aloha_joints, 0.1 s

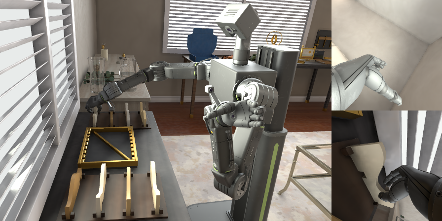R joints 83 39 -96 75 32 -71 38, 701 -341 822, 1 -65 -76, 100 2 0, 25, tips 13 21 105, 18 58 105, 3 58 105, -10 58 102, -23 61 92. L joints 16 12 29 146 121 62 -88, 352 508 1147, 67 72 17, 71 -57 -41, 81, tips 13 10 103, 18 -89 104, 3 -90 105, -11 -90 102, -24 -88 86. Torso joints 617. Base. Camera 592 966 1331, -19 -91 -36, -98 19 6
[0.272, 0.218, 0.512, 2.551, 2.120, 1.078, -1.528, 1.00, 0.013, 0.010, 0.103, 0.018, -0.089, 0.104, 0.003, -0.090, 0.105, -0.011, -0.090, 0.102, -0.024, -0.088, 0.086, 1.445, 0.685, -1.679, 1.301, 0.558, -1.235, 0.656, 0.30, 0.013, 0.021, 0.105, 0.018, 0.058, 0.105, 0.003, 0.058, 0.105, -0.010, 0.058, 0.102, -0.023, 0.061, 0.092, 0.617, 0.000, 0.000, 0.000]

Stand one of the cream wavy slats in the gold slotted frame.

[0.272, 0.217, 0.511, 2.550, 2.118, 1.078, -1.527, 1.00, 0.013, 0.010, 0.103, 0.018, -0.089, 0.104, 0.003, -0.089, 0.105, -0.011, -0.090, 0.102, -0.024, -0.088, 0.086, 1.426, 0.674, -1.707, 1.278, 0.543, -1.201, 0.691, 0.18, 0.013, 0.026, 0.105, 0.018, 0.054, 0.105, 0.003, 0.054, 0.105, -0.010, 0.053, 0.102, -0.023, 0.057, 0.092, 0.617, 0.000, 0.000, 0.000]
